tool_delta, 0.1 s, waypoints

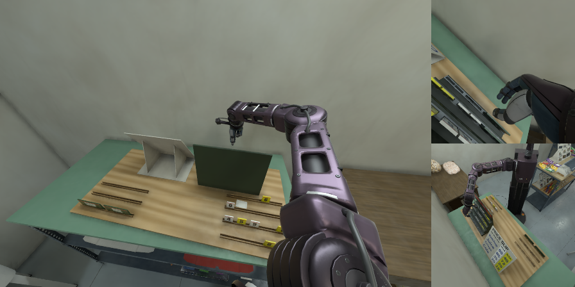R 87 452 577, 1 97 -25, 14 25 96, 17, tips 13 24 104, 20 55 106, 6 54 105, -8 35 53, -18 33 49. Base. Camera 681, 0 63 78, 100 0 0

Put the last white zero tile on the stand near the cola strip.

R498439432491494464501t500500500i500500500m500500500r500500501l500500501 B500500500
